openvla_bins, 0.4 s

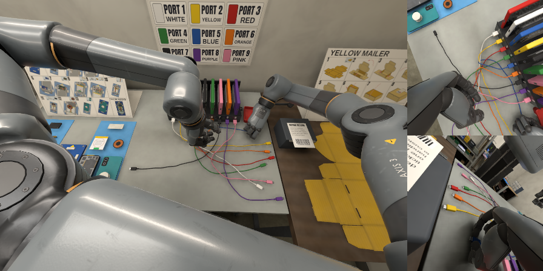R 216 -13 692, -15 49 86, -49 72 -49, 0, tips 17 34 107, 25 57 109, 6 44 69, -13 40 61. L 32 -7 501, 74 16 65, 63 -48 -60, 16, tips 17 -30 124, 25 -63 124, 6 -63 124, -13 -40 67. Base. Head 18 58. Camera 577, 0 -54 -84

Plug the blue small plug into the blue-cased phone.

128 126 124 128 128 128 0 128 129 128 128 128 128 128 128 126 128 129 126 128 128 128 128 128 128 44 128 128 128 128 128 128 128 128 128 128 128 128 128 128 128 128 128
